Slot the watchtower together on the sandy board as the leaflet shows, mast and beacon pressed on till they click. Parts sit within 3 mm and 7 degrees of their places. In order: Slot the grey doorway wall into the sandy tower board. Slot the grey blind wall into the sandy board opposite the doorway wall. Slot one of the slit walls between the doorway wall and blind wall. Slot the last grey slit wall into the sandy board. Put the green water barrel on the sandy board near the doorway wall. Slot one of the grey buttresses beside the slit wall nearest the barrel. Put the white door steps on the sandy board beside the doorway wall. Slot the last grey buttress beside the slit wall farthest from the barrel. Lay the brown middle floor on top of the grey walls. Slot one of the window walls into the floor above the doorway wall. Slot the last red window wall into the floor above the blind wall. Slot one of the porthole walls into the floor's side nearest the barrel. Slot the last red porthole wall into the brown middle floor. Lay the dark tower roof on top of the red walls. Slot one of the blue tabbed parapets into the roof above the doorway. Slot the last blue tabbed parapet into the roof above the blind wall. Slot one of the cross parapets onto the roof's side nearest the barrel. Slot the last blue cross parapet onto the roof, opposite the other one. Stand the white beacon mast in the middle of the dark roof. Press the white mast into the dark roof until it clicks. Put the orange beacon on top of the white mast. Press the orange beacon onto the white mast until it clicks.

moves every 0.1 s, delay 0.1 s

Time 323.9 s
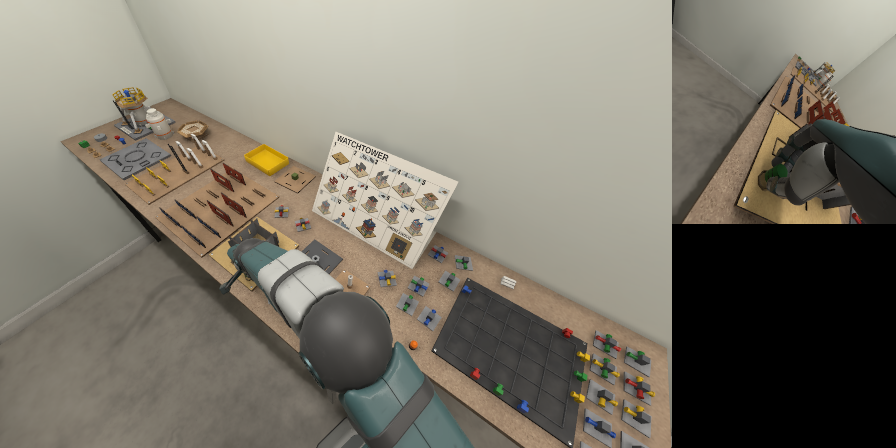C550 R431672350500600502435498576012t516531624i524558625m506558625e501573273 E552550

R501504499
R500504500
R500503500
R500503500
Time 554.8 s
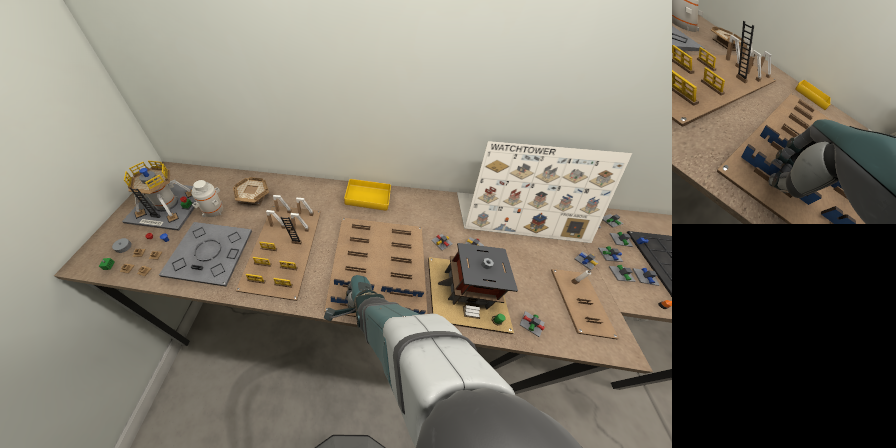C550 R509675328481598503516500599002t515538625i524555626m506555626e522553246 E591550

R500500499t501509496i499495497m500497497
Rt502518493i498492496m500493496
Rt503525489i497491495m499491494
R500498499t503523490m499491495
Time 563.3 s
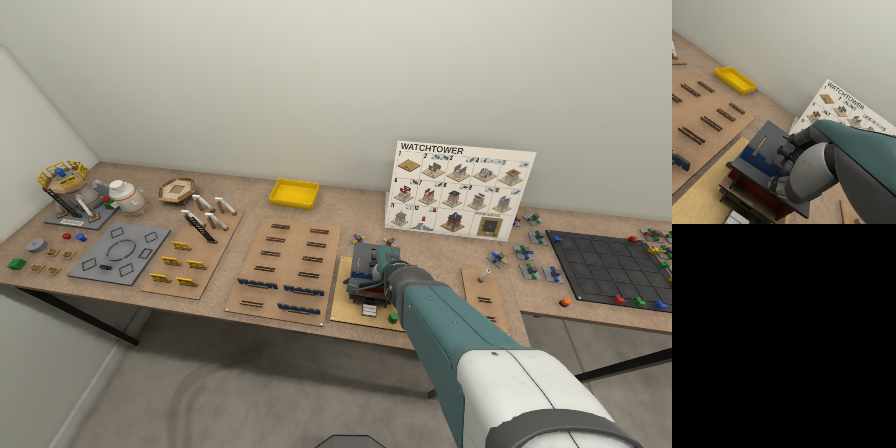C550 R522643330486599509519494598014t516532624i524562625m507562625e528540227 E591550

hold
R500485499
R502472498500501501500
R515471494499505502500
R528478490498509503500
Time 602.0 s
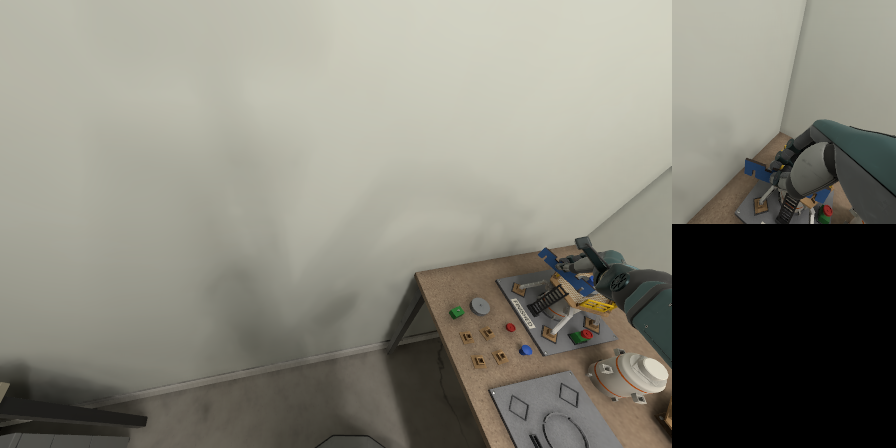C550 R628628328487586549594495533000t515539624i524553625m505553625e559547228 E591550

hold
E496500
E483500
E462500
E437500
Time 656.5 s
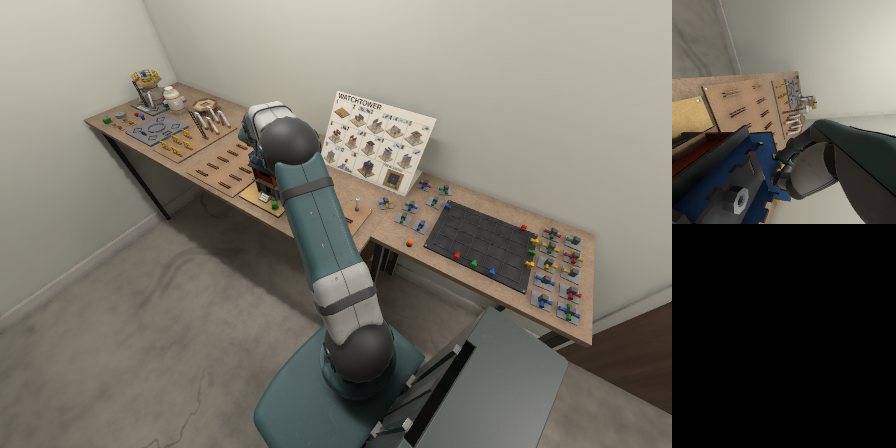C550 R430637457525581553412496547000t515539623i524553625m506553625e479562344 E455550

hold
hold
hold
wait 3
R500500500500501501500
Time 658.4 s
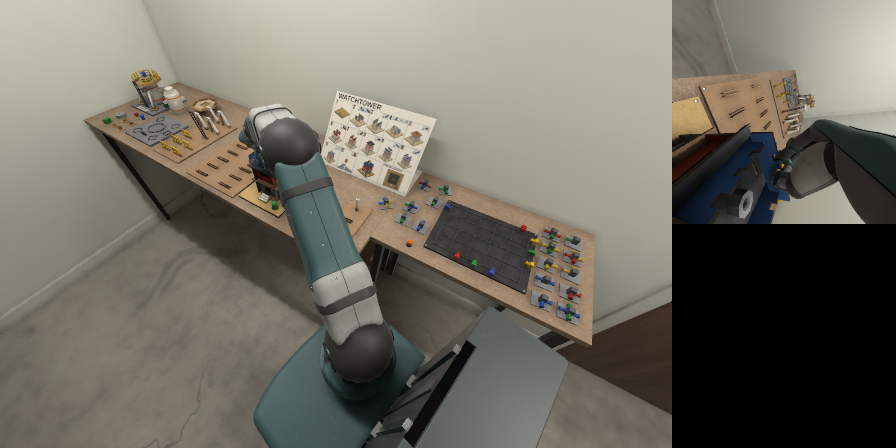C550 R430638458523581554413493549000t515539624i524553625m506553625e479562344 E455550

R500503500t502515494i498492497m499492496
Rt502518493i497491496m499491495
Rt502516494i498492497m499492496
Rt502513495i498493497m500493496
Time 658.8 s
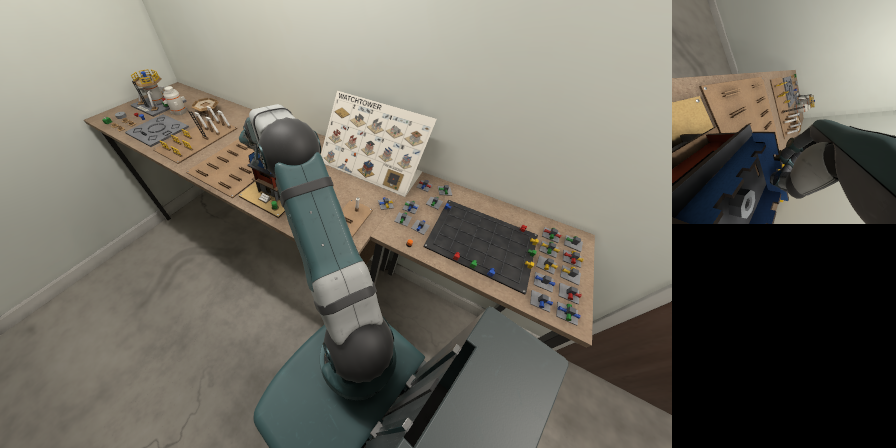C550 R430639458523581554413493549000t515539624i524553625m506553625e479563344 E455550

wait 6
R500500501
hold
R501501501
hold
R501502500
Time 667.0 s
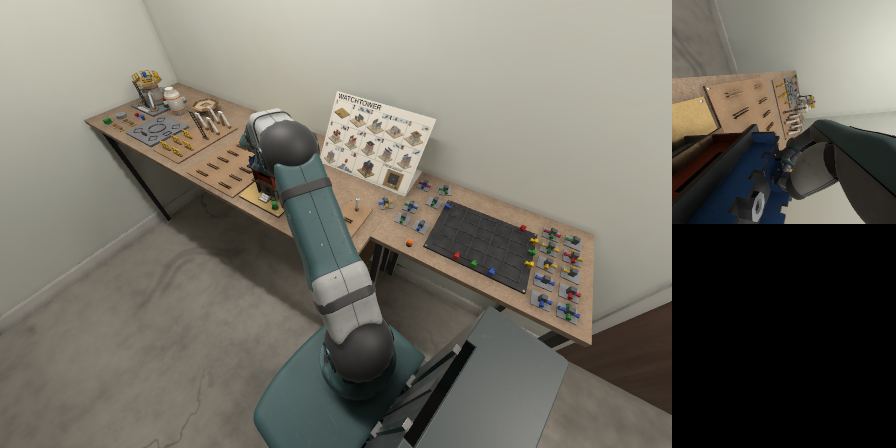C550 R429642458523581555413492548000t514540623i524553625m507553624e478564346 E455550

hold
R501510502
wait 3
R500506502
R499503502t506520491i498491496m498489494
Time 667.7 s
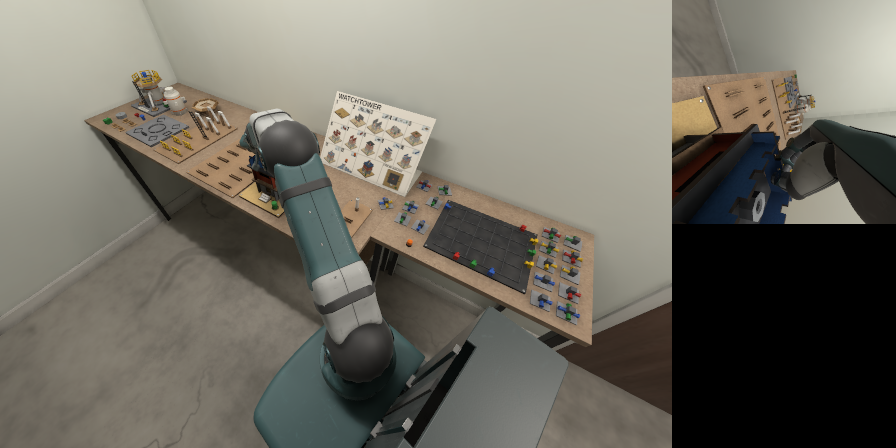C550 R429642458523581555413492548000t514540623i524553625m507553624e478564346 E455550

R499502502t502507498i499497499m499496498
R499503501t500499500i500501500m500501500
Rt499497500i500503500m500503500
Rt500496500i500505500m501505500
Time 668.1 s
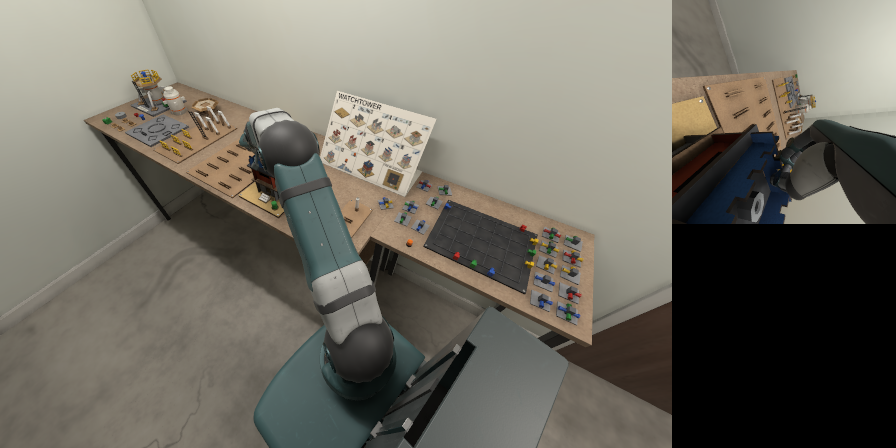C550 R429642458523581554413493548001t515538623i524554625m507554624e478564345 E455550

R500500501500500500500t500495500i500507500m500508500
Rt501494501m499506501
Rt501498501
hold
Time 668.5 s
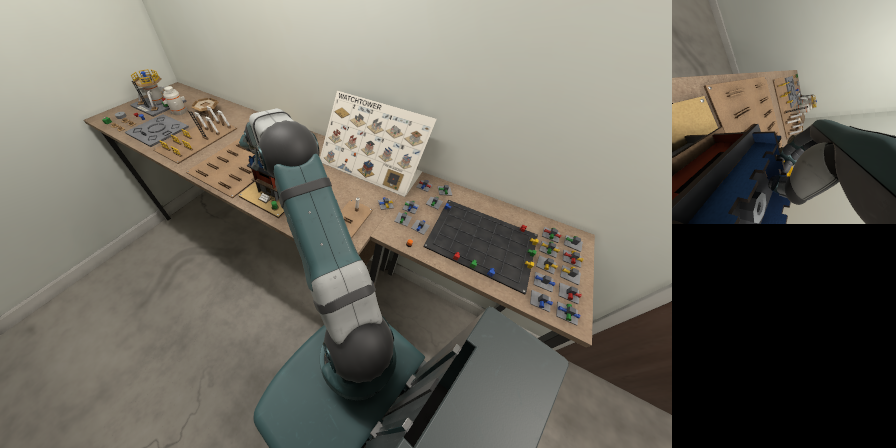C550 R429643458523581554413493548012t515533624i524560625m507561624e478565345 E455550

Rt500501500
hold
hold
R500486500
R501473498499501501500
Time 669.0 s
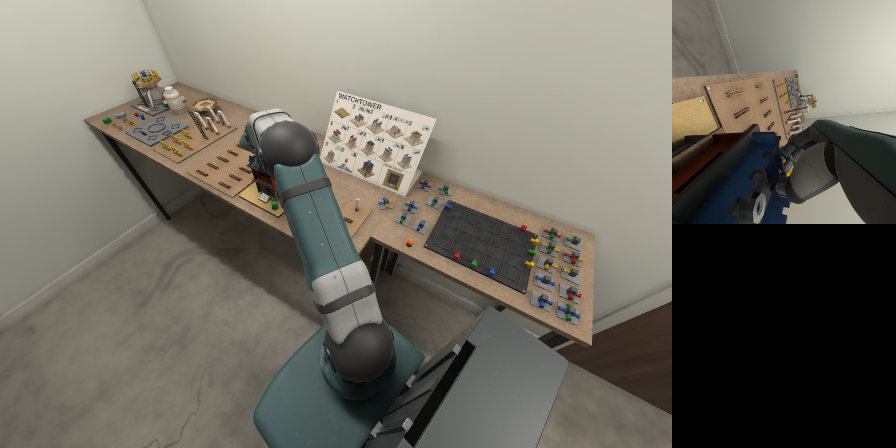C550 R429641458523581554413493548013t515533624i524561625m506562625e479564345 E455550

R505474494495506505500
R509483490491510508500
R510492489489512509500
R510496489489512509500
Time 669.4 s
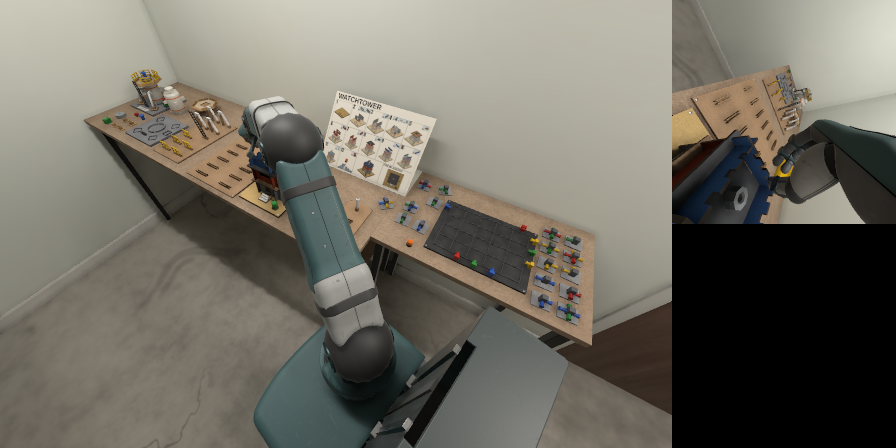C550 R432633454521589541420491560013t515533624i524561625m506562625e481559341 E455550

R510499488490513509500
R511499488490513509500
R511500488490513508500
R511499489490513508500
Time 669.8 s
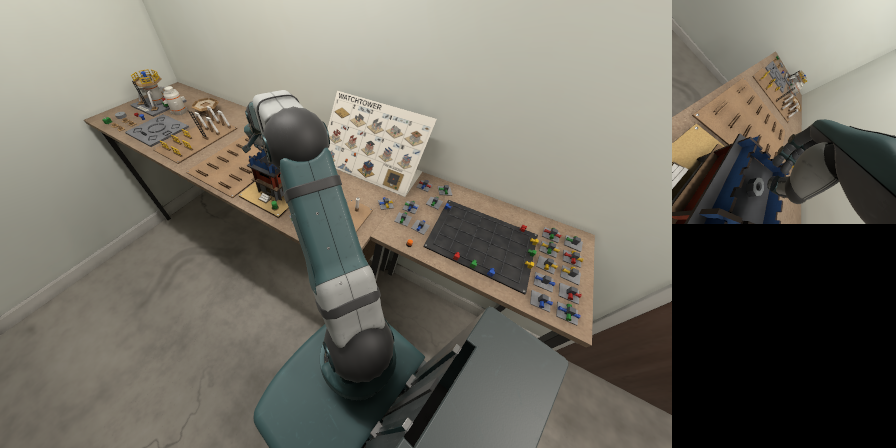C550 R436632449515595526433491574013t515533624i524561625m506562625e483556340 E455550

R511500489490514508500
R511500488490514508500t500504500i500496500m500495500
R511500488491514508500
R510500489492513507500m500495500
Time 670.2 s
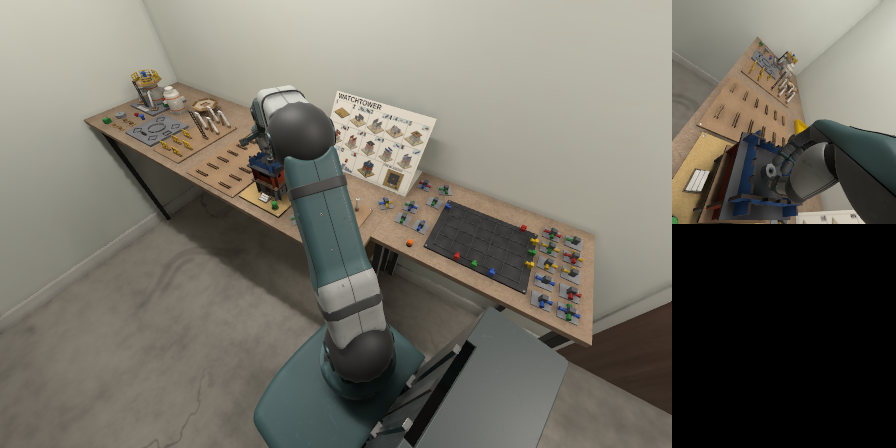C550 R441633442505600508453496588008t515535624i524558625m507558625e486553337 E455550

R508501492493510505500t500504500i500496500m500495500
R505503495495507503500i500496500m500495500
R503503497t500504500i500496500m500495500
Rt500504500i500496500
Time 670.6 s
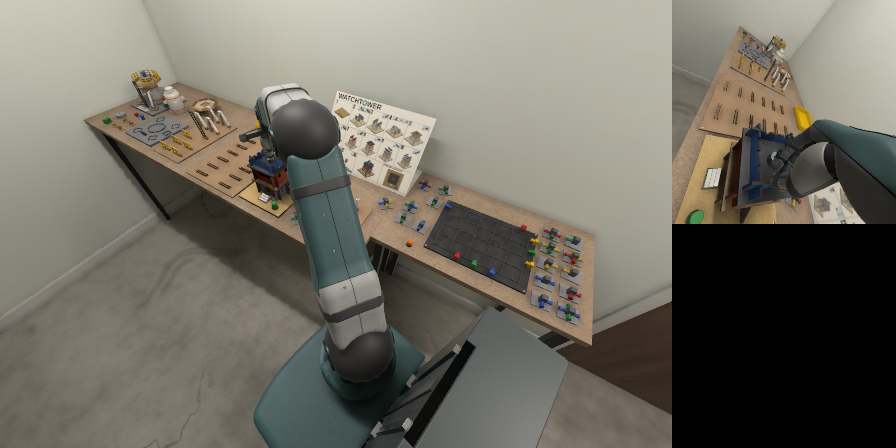C550 R443634439500600500463500593000t515539624i524554625m507553625e487551336 E455550

R500500500500500500500t500504500i500496500m500498500
Rt500501500i500499500
Rt500505498i499498499m500496498
Rt501509496i499496498m499495497
Rt501509497
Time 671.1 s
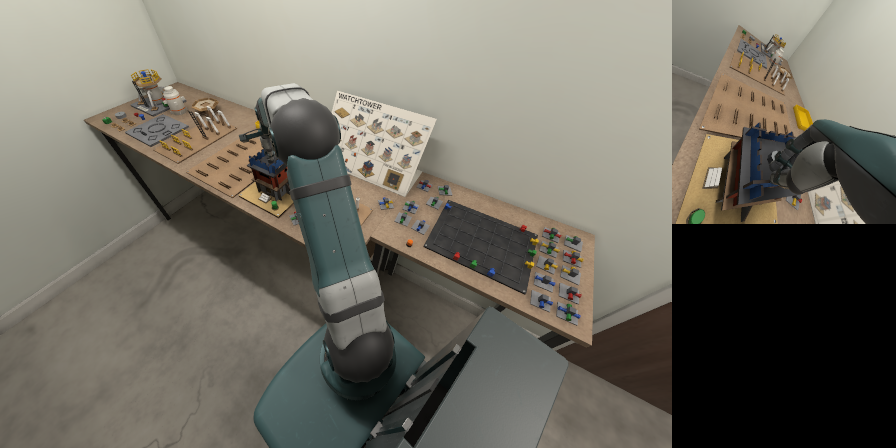C550 R443634439500600500463500593000t515542624i524551625m507550625e487551336 E455550

R501505500t500503500i500499500m500498500
R502509501t500502500
R501509501
R500507500t500503499
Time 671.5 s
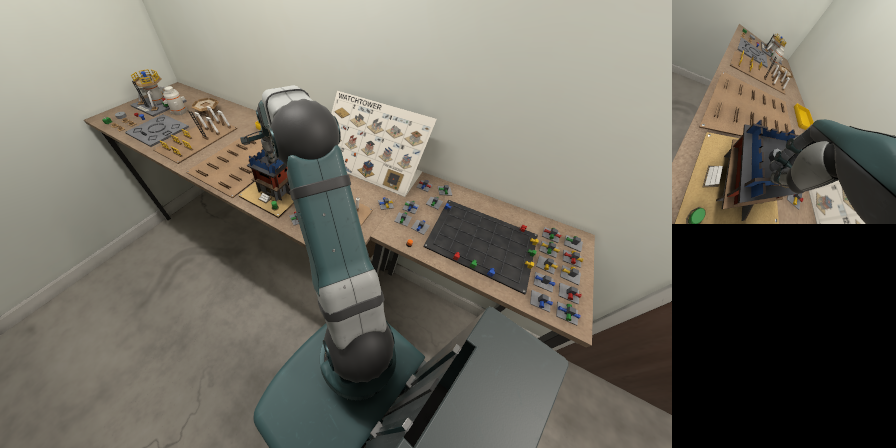C550 R443636439500600500463500593000t515542624i524552625m507550626e487552337 E455550

R500505500t500505498i499497499m499497498
R500506500t501509497i499496499m499496498
R500507500
R500508500
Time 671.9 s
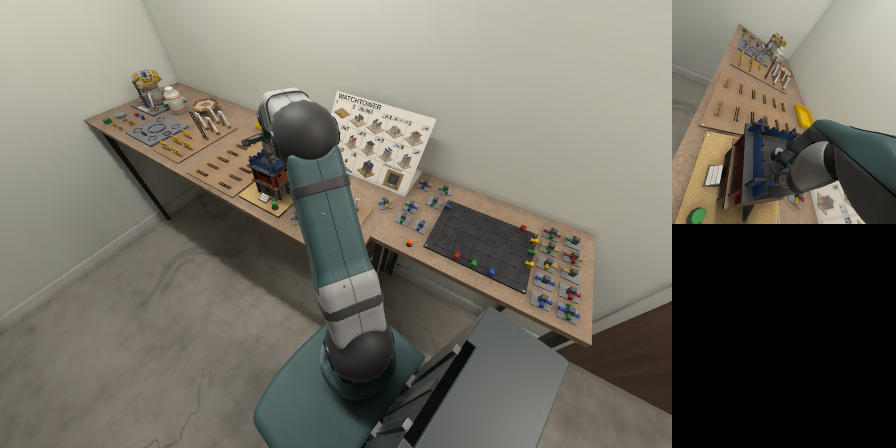C550 R443637440500600500463500593000t515543624i524551625m506550625e487553338 E455550

hold
hold
R500505501
R500502501
R500497500
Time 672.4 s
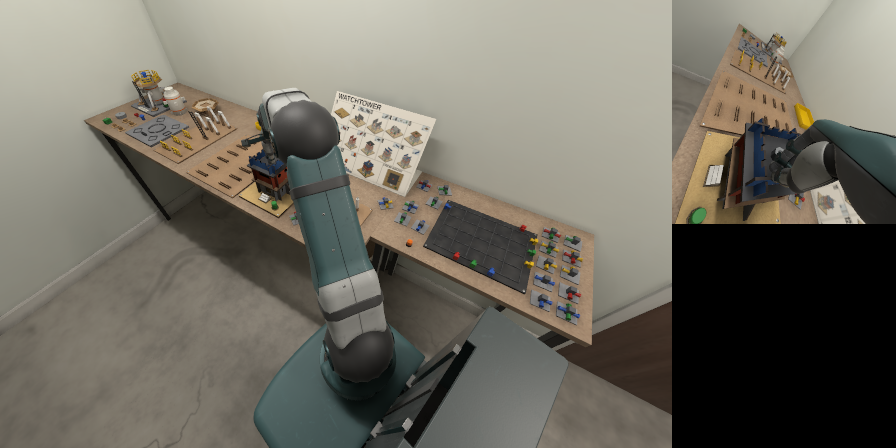C550 R443637440500600500463500593000t515543624i524551625m506550625e487553337 E455550

R500492500
R500489500
R501490500
hold
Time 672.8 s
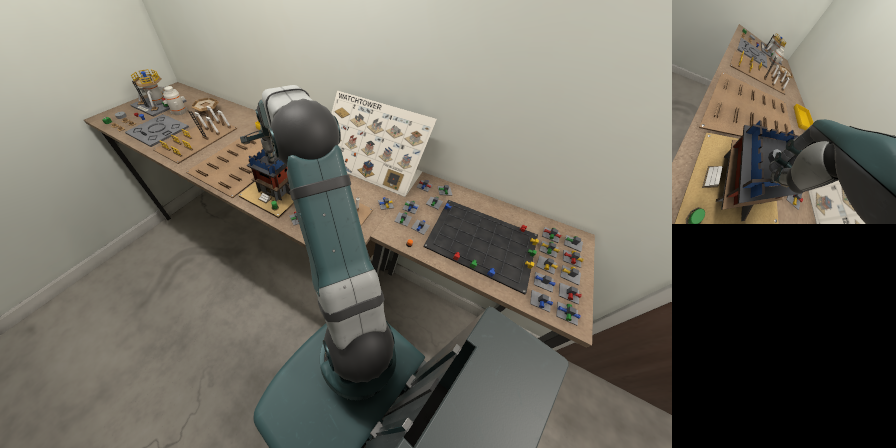C550 R443634439500600500463500593000t516543624i524551625m506550625e487552336 E455550

R500498500
hold
hold
Rt500502499i499499499m500499499
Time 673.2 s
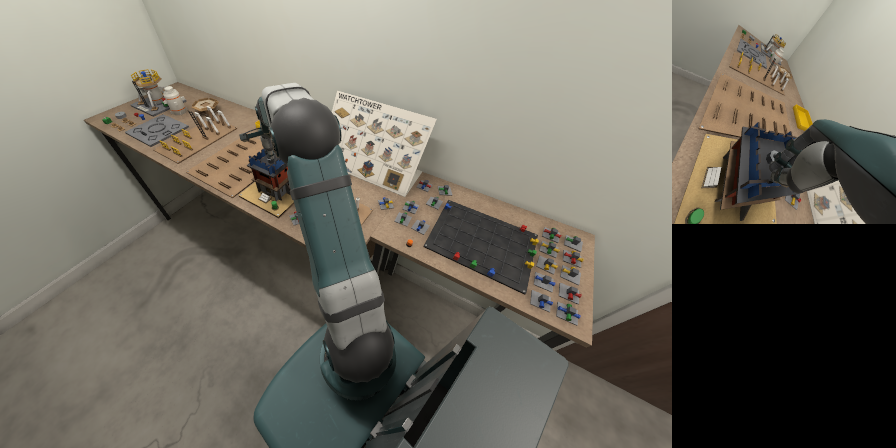C550 R443633439500600500463500593000t516543624i524551625m506550625e487551336 E455550

hold
hold
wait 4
R514502497500503500500
R529505494500505500500t500500499i500501500m500501500
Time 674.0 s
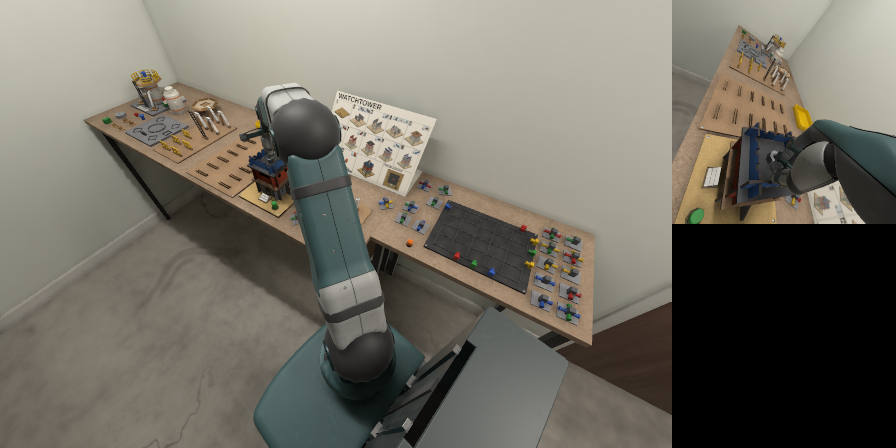C550 R444633439500600500464500593000t515542624i523551625m506550625e487551336 E455550

R542508490500506500500t500492501i501508501m500509501
R549511488500508500500t500486500i502515501m500515500
R552513488500509500500t500486501i500514500m500515500
R553514488500509500500
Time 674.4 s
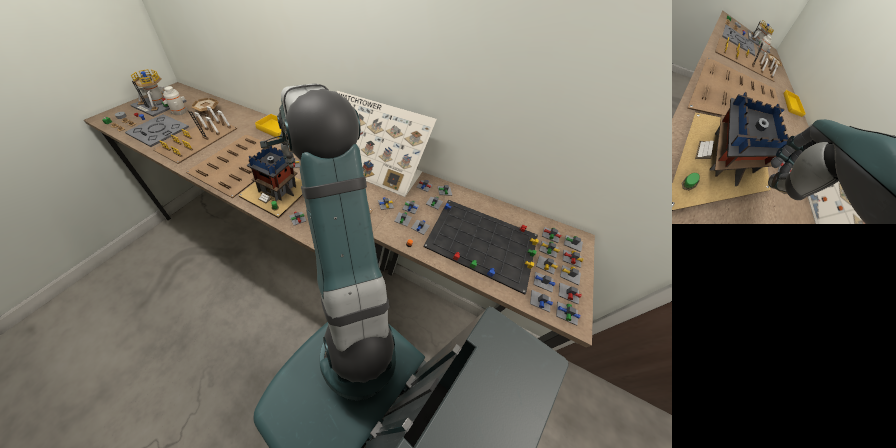C550 R462637435500600500474500597012t515533624i525561626m506561625e494547332 E455550

R554514488500509499500m500504500
R554514488499509499500i500501500
R554514489499509499500
R554514489500510500500
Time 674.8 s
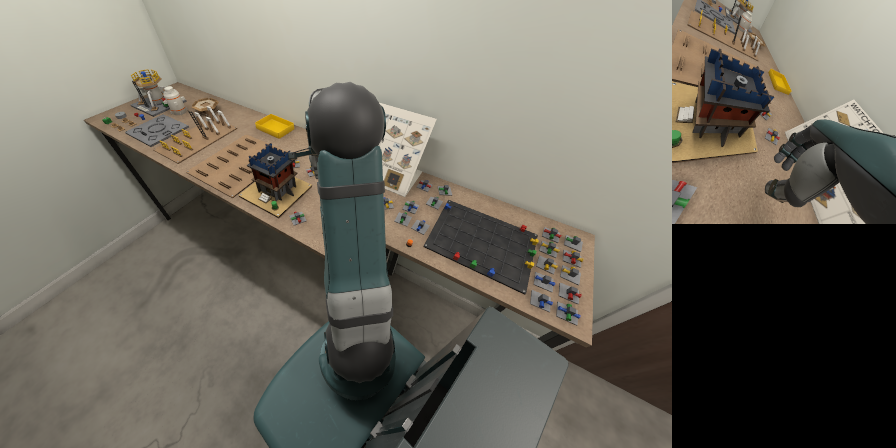C550 R488644429500600500489500599025t515527625i524567625m506567625e503543328 E455550

R554514488500510500500
R554514487500510500500
R554514488500510500500
R551515489500510500500
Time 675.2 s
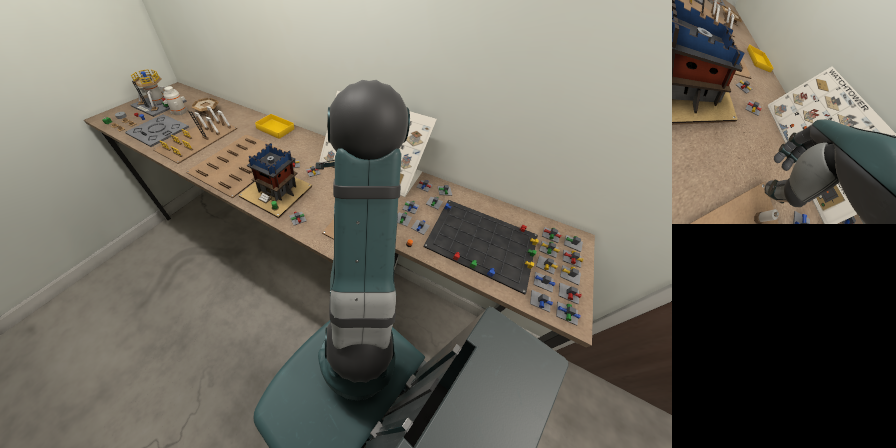C550 R510650423500600500505500600025t515527625i524567625m506567625e509542326 E455550

R537517492500507500500
R522516495500504499500
R510510498
R504503499
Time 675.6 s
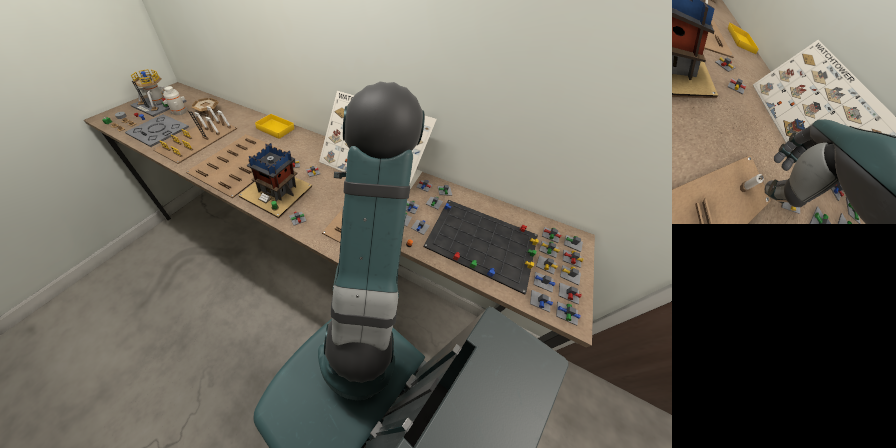C550 R520656421500600500512500599025t515527625i524567625m506567625e513543328 E455550

hold
hold
hold
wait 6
R496507501500499500500
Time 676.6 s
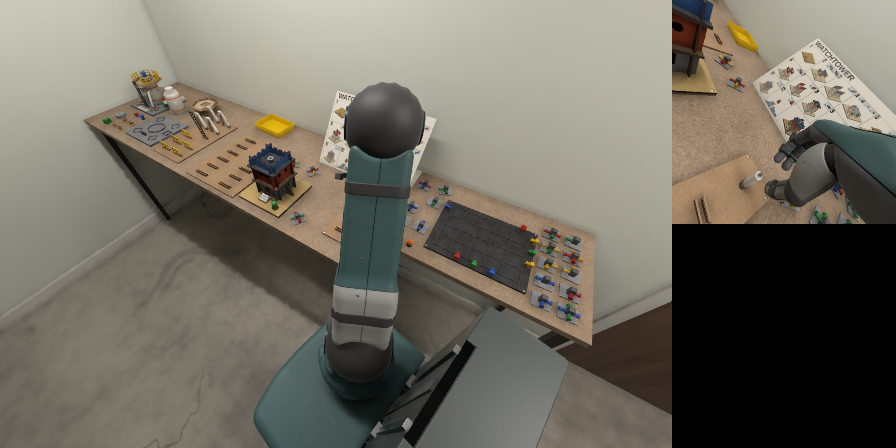C550 R521656421500600500512500599025t515527625i524567625m506567625e513543328 E455550

R492515501
R492519500500499500500
R495519500500499500500
R497518500
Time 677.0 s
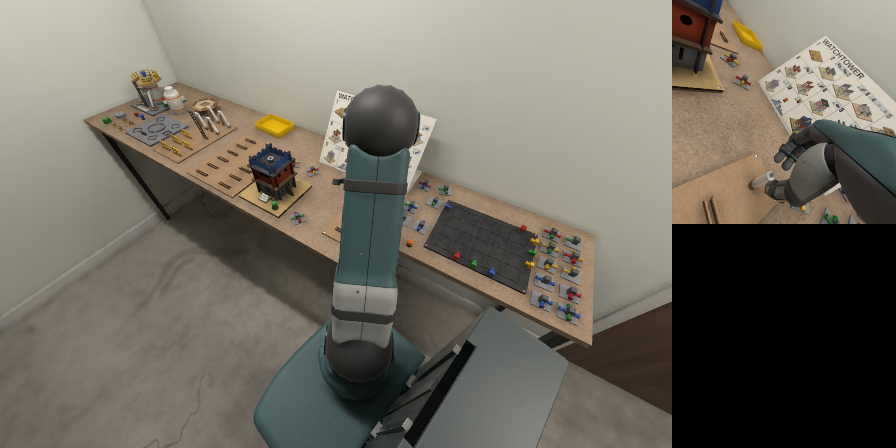C550 R518664421500600500510500599025t515527625i524567625m506567625e513546333 E455550

R498518500
R499516500
R500513500
R500508500
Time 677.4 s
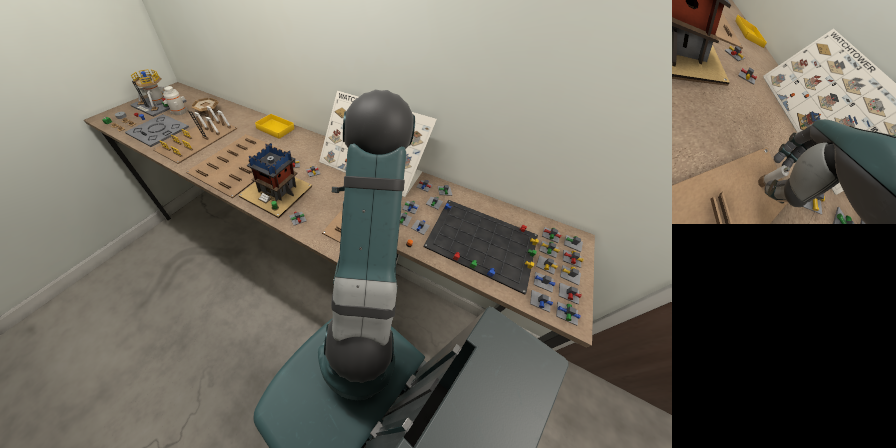C550 R518671421500600500510500599025t515527625i524567625m506567625e513549337 E455550

hold
hold
Rt500506500i500495500m500495500
hold
Rt500506500i500495500m500495500
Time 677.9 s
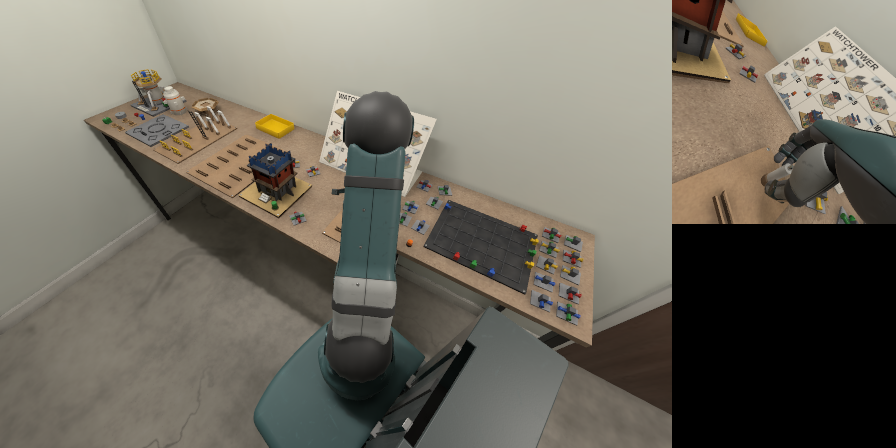C550 R518671421500600500510500599021t515529625i524565625m506565625e513550338 E455550

Rt500506500i500495500m500495500
Rt500505500i500495500m500495500
Rt500505500i500495500m500495500
Ri500494500m500497500
